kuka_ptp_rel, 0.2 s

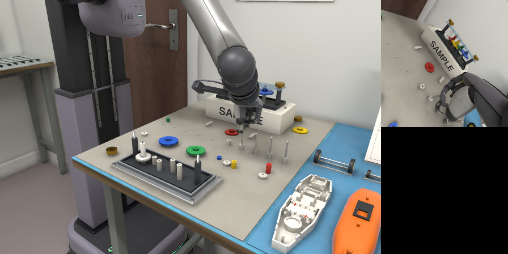R joints 106 -6 -8 66 -122 58 48, 536 -57 47, 0 0 -100, -9 100 0, 0, tips 15 33 90, 16 45 91, 6 37 54, -8 35 48. Torso joints 790. Base. Camera 822 -649 342, -55 73 -40, 80 60 0

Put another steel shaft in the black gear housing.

PTP_REL {A1 0.34, A2 -0.05, A3 -0.02, A4 0.25, A5 -0.01, A6 0.09, A7 0.06}
